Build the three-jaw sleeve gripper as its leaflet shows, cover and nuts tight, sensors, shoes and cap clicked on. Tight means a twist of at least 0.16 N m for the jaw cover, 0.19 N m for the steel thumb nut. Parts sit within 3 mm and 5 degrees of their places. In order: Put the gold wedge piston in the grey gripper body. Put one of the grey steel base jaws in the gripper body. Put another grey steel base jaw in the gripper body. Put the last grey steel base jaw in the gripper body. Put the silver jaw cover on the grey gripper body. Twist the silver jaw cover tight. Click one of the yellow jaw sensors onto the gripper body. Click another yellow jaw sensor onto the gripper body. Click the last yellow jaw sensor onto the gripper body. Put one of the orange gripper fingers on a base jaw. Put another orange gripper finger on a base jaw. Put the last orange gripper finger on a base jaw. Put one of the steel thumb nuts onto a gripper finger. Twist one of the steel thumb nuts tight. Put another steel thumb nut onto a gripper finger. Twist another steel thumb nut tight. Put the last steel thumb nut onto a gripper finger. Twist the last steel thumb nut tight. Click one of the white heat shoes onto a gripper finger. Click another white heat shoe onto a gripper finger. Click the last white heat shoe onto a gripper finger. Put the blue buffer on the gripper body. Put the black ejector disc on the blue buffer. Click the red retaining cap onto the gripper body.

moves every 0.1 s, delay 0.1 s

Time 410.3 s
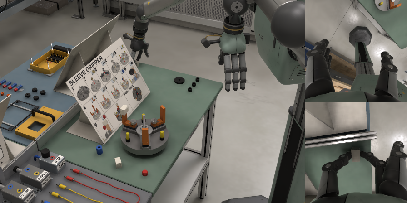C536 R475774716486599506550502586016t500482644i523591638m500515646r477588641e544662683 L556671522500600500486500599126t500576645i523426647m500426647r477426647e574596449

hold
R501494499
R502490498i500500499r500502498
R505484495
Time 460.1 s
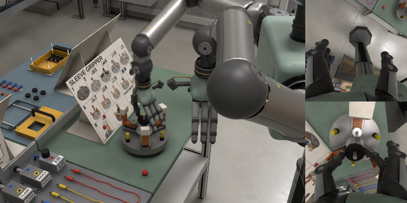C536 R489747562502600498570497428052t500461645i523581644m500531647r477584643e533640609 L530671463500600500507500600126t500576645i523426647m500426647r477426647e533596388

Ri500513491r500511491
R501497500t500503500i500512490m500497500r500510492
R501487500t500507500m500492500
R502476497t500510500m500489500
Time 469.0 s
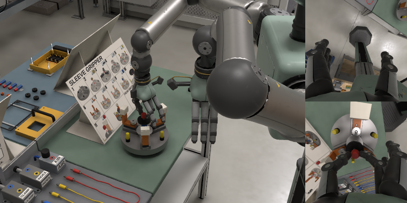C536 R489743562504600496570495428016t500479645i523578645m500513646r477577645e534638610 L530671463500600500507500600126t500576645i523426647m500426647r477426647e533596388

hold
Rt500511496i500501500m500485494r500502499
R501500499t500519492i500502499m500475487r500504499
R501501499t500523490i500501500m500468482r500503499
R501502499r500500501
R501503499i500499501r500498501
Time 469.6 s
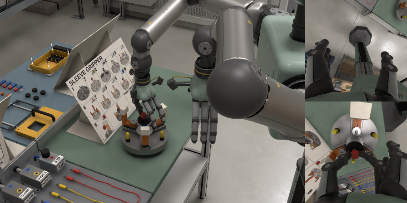C536 R489743562503600496570495428015t500480644i523580644m500513646r477580644e534639610 L530671463500600500507500600126t500576645i523426647m500426647r477426647e533596388

R501505499i500498501
R501507499
R501508499
hold
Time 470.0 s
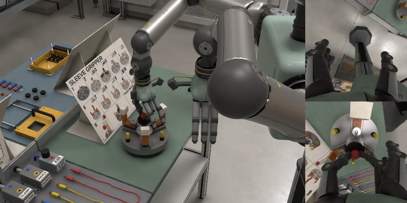C536 R489744562503600496570495428014t500481644i523578645m500513645r477578645e533639610 L530671463500600500507500600126t500576645i523426647m500426647r477426647e533596388

R501506499
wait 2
R501502499
R501499499
R501496499
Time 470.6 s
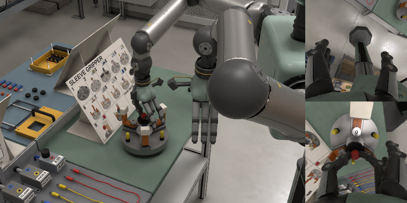C536 R489744562503600496570495428014t500481644i523578645m500512645r477578645e533639610 L530671463500600500507500600126t500576645i523426647m500426647r477426647e533596388

R501494499
R501494499
hold
hold
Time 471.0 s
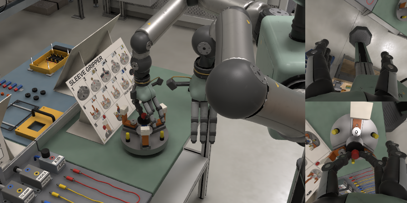C536 R489744562504600496570495428014t500481644i523578645m500513646r477578645e534639610 L529671463500600500507500600126t500576645i523426647m500426647r477426647e533596388

R501497499t500511496m500483493
R501499499t500501500m500499500
Rt500499500m500501500
hold
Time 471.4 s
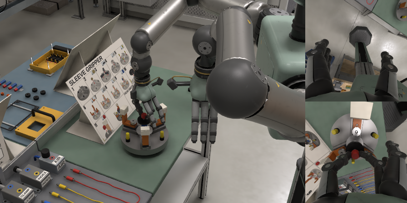C536 R489744562503600496570495428016t500480645i523578645m500513647r477578645e534639611 L530671463500600500507500600126t500576645i523426647m500426647r477426647e533596388

R501499499t500500499m500500499
Rt500499499m500500499
Rt500496499i500502499m500505499r500502499
Rt500492500i500513493m500510500r500513493
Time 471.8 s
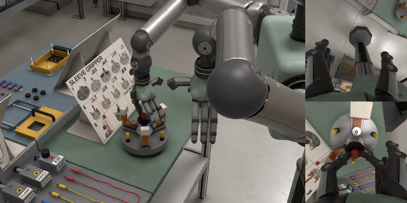C536 R489744562503600496570495428019t500478644i523578645m500515646r477578645e534639610 L530671463500600500507500600126t500576645i523426647m500426647r477426647e533596388

Rt500494500i500514492r500514492
Rt500497501i500516490m500505501r500514492
R502494500t500497501i500513491m500504501r500513491
R503483499t500494500i500510492m500506500r500510492
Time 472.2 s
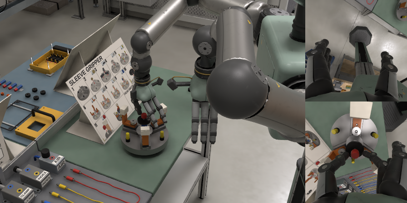C536 R489744562503600496570495428034t500472644i523592638m500524646r477592638e534639610 L530671463500600500507500600126t500576645i523426647m500426647r477426647e533596388

R506473496t500491500i500506495m500509500
R511466493t500489500m500511500r500504497e506482503
R519463489i500504497m500509500e507478502
R526465484t500495500i500502498e508475502
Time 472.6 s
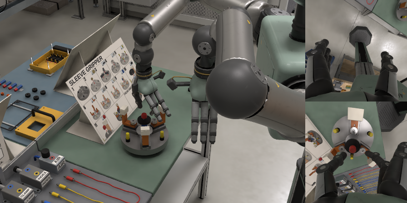C536 R491733560503600496570495429050t500465645i523600631m500532647r477602630e536634612 L530671463500600500507500600126t500576645i523426647m500426647r477426647e533596388

R531470481t500498500e507477500
R532474481r500502498e506481500
R529480483r500502498e505480498
R524486486e503482496
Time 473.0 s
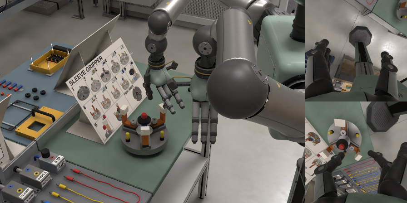C536 R504720553503600497570496429059t500461645i523602629m500538647r477601631e540624613 L530671463500600500507500600126t500576645i523426647m500426647r477426647e533596388

R517491490e501490497
R508496495e500497499
hold
hold
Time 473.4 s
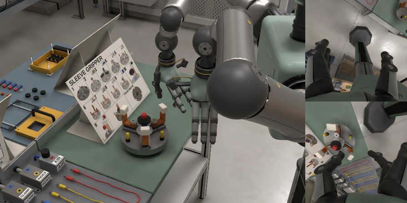C536 R511716549503600497570496428059t500461645i523602629m500538647r477601631e541619612 L530671463500600500507500600126t500576645i523426647m500426647r477426647e533596388

hold
hold
hold
hold
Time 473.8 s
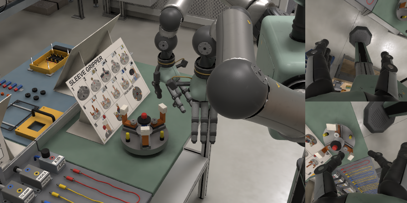C536 R511716549503600497570495429059t500461645i523602629m500538647r477601631e541619612 L530671463500600500507500600126t500576645i523426647m500426647r477426647e533596388

hold
hold
hold
hold
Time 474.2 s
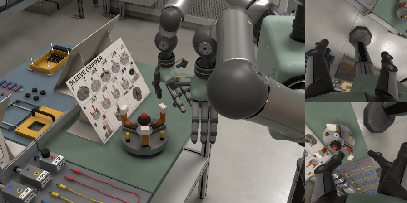C536 R511716549503600497570495429059t500461645i523602629m500538647r477601631e541619612 L530671463500600500507500600126t500576645i523426647m500426647r477426647e533596388

hold
hold
hold
hold
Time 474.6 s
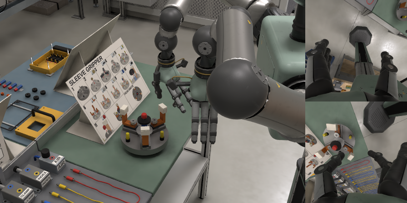C536 R511716549503600497570495429059t500461645i523602629m500538647r477601631e541619612 L530671463500600500507500600126t500576645i523426647m500426647r477426647e533596388

done
